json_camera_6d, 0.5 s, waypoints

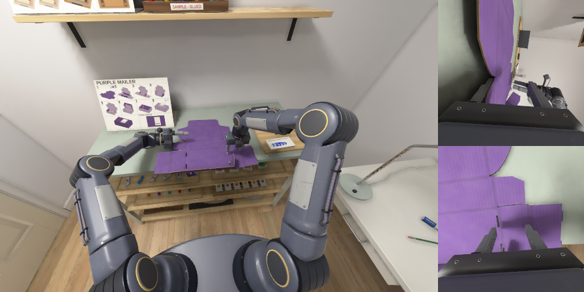R 81 16 783, -9 57 82, 99 -4 14, 61. L -184 -39 821, 96 -3 29, 19 -70 -69, 72. Base. Camera 1470, 0 -68 -74
{"right": {"position": [0.081, 0.016, 0.783], "rotation": [-0.117, -0.821, 0.558, 0.989, -0.044, 0.142], "gripper": 0.061}, "left": {"position": [-0.184, -0.039, 0.821], "rotation": [-0.219, -0.718, 0.661, 0.186, -0.696, -0.694], "gripper": 0.072}, "base": [0.000, 0.000, 0.000]}

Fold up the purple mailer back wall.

{"right": {"position": [-0.047, 0.034, 0.782], "rotation": [-0.128, -0.797, 0.590, 0.992, -0.094, 0.088], "gripper": 0.101}, "left": {"position": [-0.185, -0.039, 0.821], "rotation": [-0.219, -0.718, 0.661, 0.187, -0.696, -0.694], "gripper": 0.072}, "base": [0.000, 0.000, 0.000]}
